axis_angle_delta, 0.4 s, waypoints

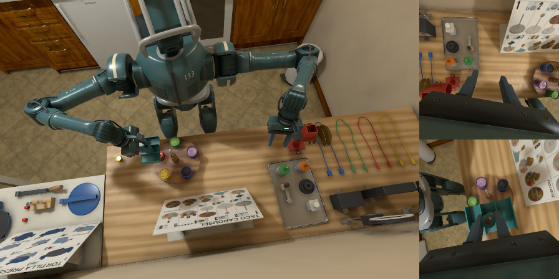R 336 -152 1085, 0 42 -91, 100 -1 -1, 26. L 406 369 1142, 33 -7 -94, -22 -98 0, 48. Base. Camera 660 87 1920, -36 3 -93, 12 99 -2

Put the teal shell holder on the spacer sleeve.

right position: 0.0 7.7 -0.9; rotation: 0.58 -0.82 0.00 0.5; gripper: 1.9
left position: 0.0 0.0 0.0
base: 0.0 0.0 0.0
